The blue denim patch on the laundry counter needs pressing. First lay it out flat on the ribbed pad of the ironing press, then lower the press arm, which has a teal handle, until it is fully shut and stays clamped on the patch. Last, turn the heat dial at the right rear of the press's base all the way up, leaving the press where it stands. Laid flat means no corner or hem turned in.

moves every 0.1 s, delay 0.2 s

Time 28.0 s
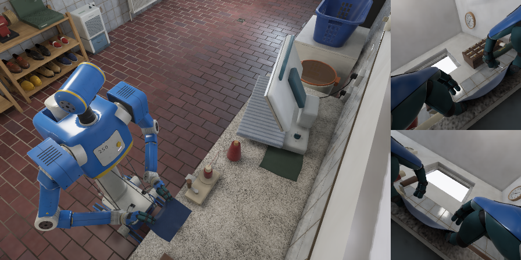C551 R435810356593521470520402494031t515524624i521570626m504570625e311793357 L454810384563521425487598516031t514476625i521431625m504430626e416801504

R500500500 L500500501
R500500500i500494500m500495500 L500501501t500494500i500505500m500506500
R499500500t500504500i500494500m500495500 Lt500494500i500505500m500506500
R500500501i500494500m500495500 L500500500i500505500m500506500
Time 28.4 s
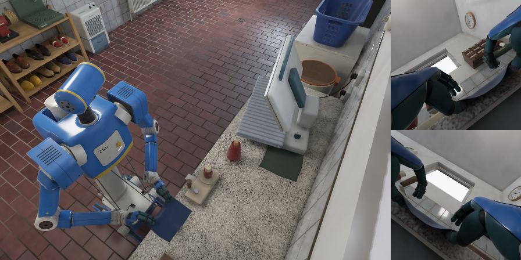C551 R435810356593521470520402494024t516527624i521566626m504566625e311793357 L454810384563521425487598516023t515473625i521434625m504434626e416801504

R500500501t499504500i500493500m500495500 L500500500t500494500i500505500m500506500
R500500501t499504500i500493500m500495500 L500500500t500493499i500505500m500506499
R500500500t500504500i500493500m500495500 Lt500492499i500505500m500506500
R500500500t500505500i500493499m500494500 L500500500t500492499i500506500m500505500
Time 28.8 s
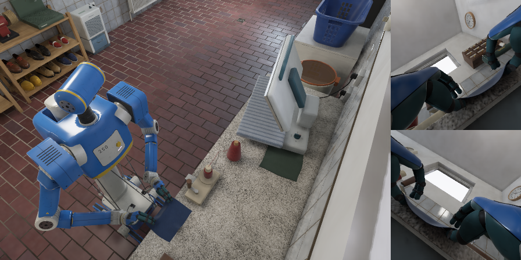C551 R435811356593521470520402494014t515530624i521559626m504560626e311793357 L453811384563521426487598516013t515469625i521440626m504441626e416801504

R501500500t500505500i500493498m500494500 Li500506500m500505500
R501500500t500506500i500494499m500494500 L501500500t499494500i500506500m500506500
Rt500506499m500494499 Lt499494500i500506499m500506500
Rt500507499m500495499 Lt500492499i499506498
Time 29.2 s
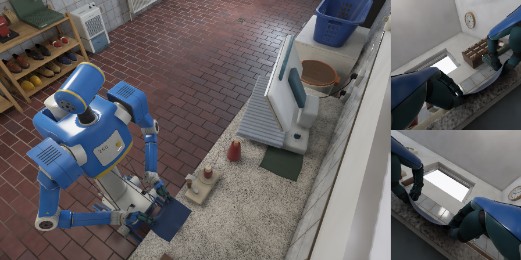C551 R435811356593521470520402494003t515534625i521550625m504554626e311793357 L453811385563521426487598516000t516462625i522446626m504448626e416801503

Lt500491497i499507498m500504498
Rt500513496i499493497m500496498 Lt501480492i498514494m501507495
Rt502523491i498487494m501493496 Lt502471487i497520491m501511493
Rt503531487i498482491m501490494 Lt503469486i497520490
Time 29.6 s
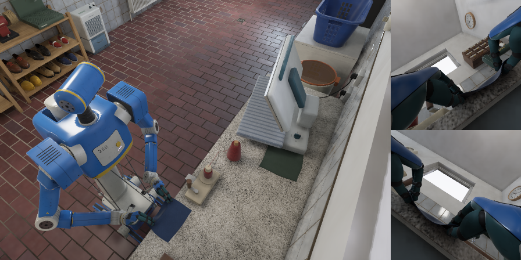C551 R434811356593521470520402494000t515535625i521548625m504549626e311793357 L453811385563521425487598516000t515461626i522448626m504450627e416801503

Ri497484492 L501499499
Rm501491495
hold
hold
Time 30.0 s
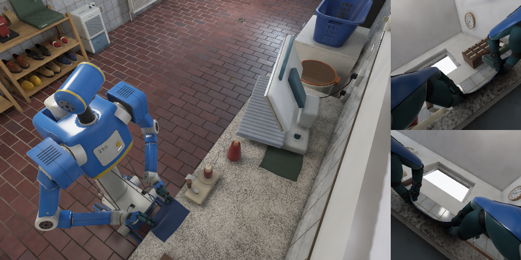C551 R435811356593521470520402494000t515536625i521547625m502547625e311793357 L453811385563521425487598516000t515461625i521449626m504453625e416801503

R501497499 L502497500
R502488499 L502488499
R503477498 L503477499
R504470497 L504470498e495499504
R504469499t501522492i498487494m502496498 L505469499t502477491i498516493m501506497e493500504
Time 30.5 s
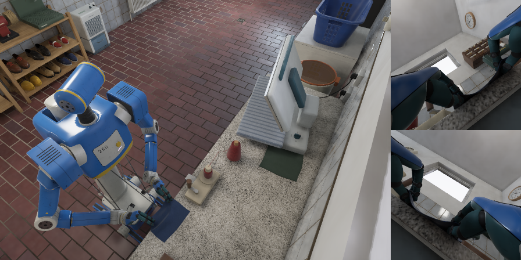C551 R435808356593521470520402494000t516537625i521547625m503546624e310793357 L453809384563521425487598516000t515460625i521449626m504453625e416801504

R506468499500499501500t500515495i499491496m502498499 L506468498500500500500t501484495i499512496m501504498
R510466498e499502506 L509466498501500501500i497511496
R516462496501500503500e503507513 L516462497503500503500
R521458496502501505500 L521458496504500504500
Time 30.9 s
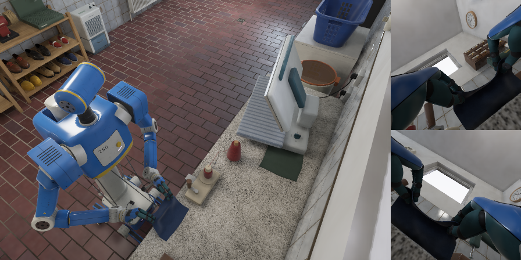C551 R437796355593522471521402494000t517538625i522548625m504547625e308791356 L456796383563521426486598516000t516460625i524450626m504453625e414800505

R518465497502500505500t500516494m500496498 L518465497503500503500t501483494i498512495m500505498
R513473498501500503500t500519493i496488495m500495498 L513473498502500502500t502480492i498514494m500506497
R510479498501500503500t500521492i496487494m500494497 L510479498502500501500t501482493i498513495m500505497
R510481498501500503500t500515495i498490496m500497499e518515542 L510481498502499501500t501484494i497512495
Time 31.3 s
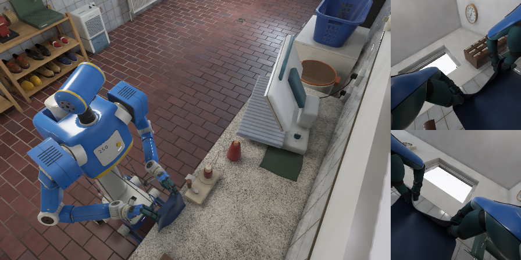C551 R445782353592528471527404491000t517538625i523548625m504547625e311796364 L463782382562528427482596521000t515460625i523449626m504453625e408802502

R510479498e522513540 L511480498502499501500m501504498e472504474
R510477499e515503491 L511479499501500502500t501482494m501504498e494503483
R511477498500500502500e510493448 L511478498501500502500e529501499
R512481497501500504500e510488437 L511479497502500502500t501483494e548499507
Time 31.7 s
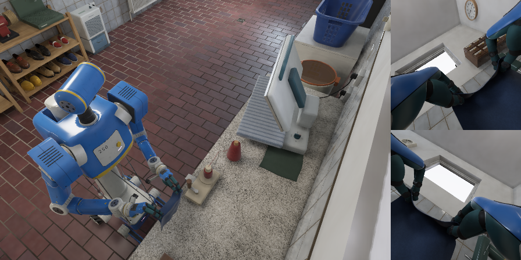C551 R449774352591531472530405490000t516537625i522548625m504546625e318801379 L468775381562531428480595524000t515461626i522450625m504453625e398804493

R512482497501500504500t500518494i498489495m501496498e515487450 L512481497503500502500e548496505
R514475498501500503500t500515495i498491496m501497498e522485450 L514475498503500502500
R519464497501500504500 L519464497504500503500
R524457495502500506500i498490496 L524456495505500504500
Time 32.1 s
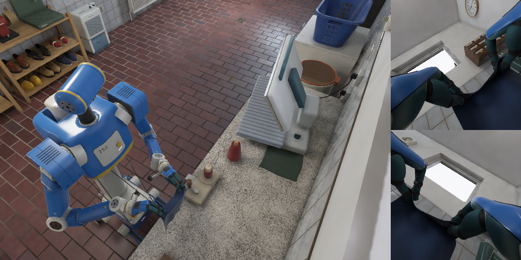C551 R454767351589535472534406489000t517538625i522549625m504546625e323798358 L473767379561535429477594527000t515461626i522450625m504453625e413803494

R528454494502500507500t500516494i499489495m500496498 L528453494505500504500t501482494
R527455495502499507500t501519493i499487494 L527455494505499504500t501483494
R525453495502499506500t501521492i498485494m500494497e550463462 L525455495505499504500e558466481
R520459496502500505500t501523491i496485493e543465471 L520459496504500504500
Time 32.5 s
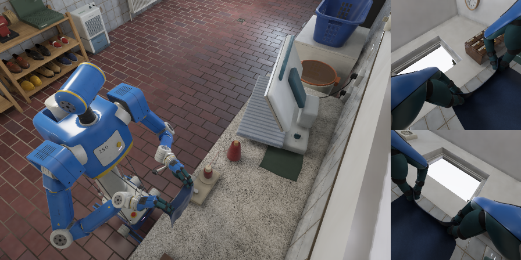C551 R465750349586543473541410487000t517538625i522549625m504547625e340788336 L483750377559543431472590532000t515461626i522450625m504453625e441796491

R516468497501500504500t500522491e533473481 L516468497503500503500
R510479499501500503500t501519493i499486494m501496498e520483490 L510479499502500502500
Rt501513495i500489496m501498499 L504489500
R499496501
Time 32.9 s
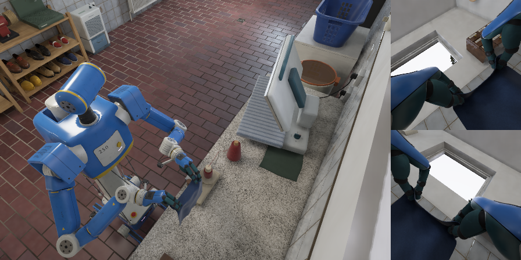C551 R473736347583550475547413485000t515539625i519549625m503545624e358775324 L492736375557549434467587537000t515461626i522450625m504453625e461783484

hold
hold
hold
hold
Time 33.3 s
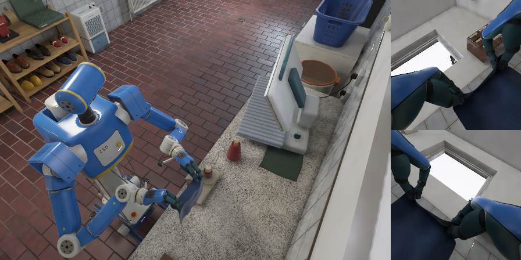C551 R474735347583550475548414485000t516537625i521548625m504545625e360773324 L492735375557550434467587538000t515461626i522450625m504453625e463781484

R498498500
R498497501 L498498502
R498497501
L498498501
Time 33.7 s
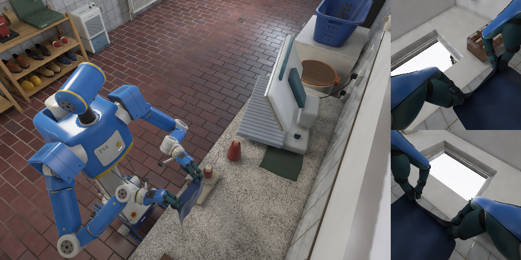C551 R474735347583550475548414485000t516537625i521548625m504545625e360773323 L492735375557550434467587538000t515461626i522450625m504453625e463781484

hold
hold
L499498501
hold
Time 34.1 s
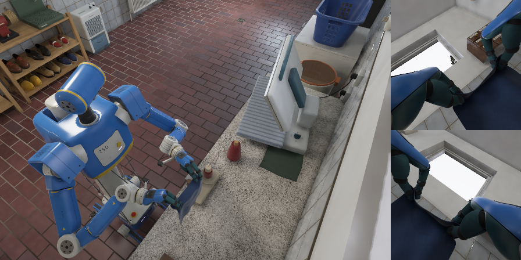C551 R473734347583550475548413485000t516537625i521548625m504545625e360773323 L492735375557550434467587538000t515461626i522450625m504453625e463781484

hold
hold
hold
hold
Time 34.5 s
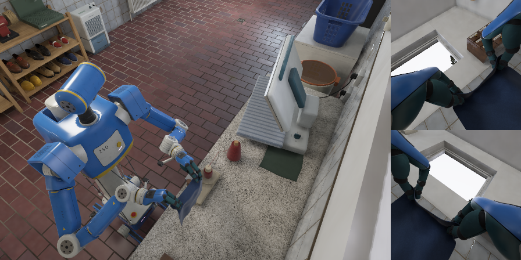C551 R473734347583550475548413485000t516537625i521548625m504545625e360773323 L492734375557550434467587538000t515461626i522450625m504453625e463781484

hold
hold
hold
hold
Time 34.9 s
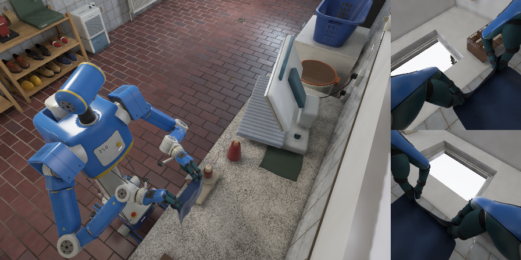C551 R473734347583550475548413485000t516537625i521548625m504545625e360773323 L492734375557550434467587538000t515461625i522450625m504453625e463781484

hold
B500502500
B500507501
B499513502
L501499504500500500500 B498519503
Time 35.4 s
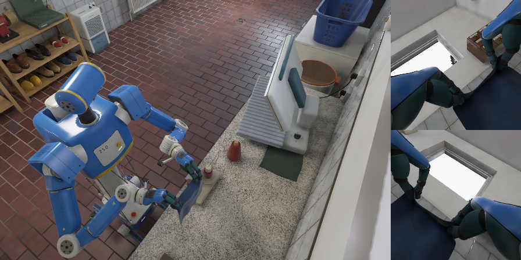C551 R473734347583550475548413485000t516537625i521548625m504545625e360773324 L492734375557550434467587538000t515461626i522450625m504453625e463781484

B498525503
B498532504
B497538505
B496542506
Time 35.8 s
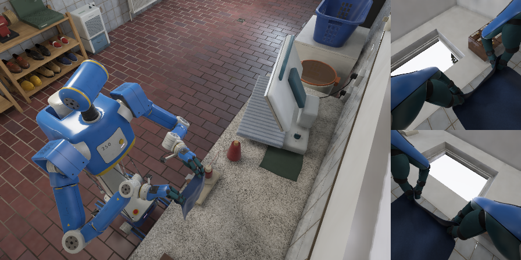C551 R477734354583550476548413485000t516537625i521548625m504545625e365773330 L495734382557550435467587538000t515461625i522450625m504453625e466781491

B496548507
L500498503 B496552507
B495557508
B495561508
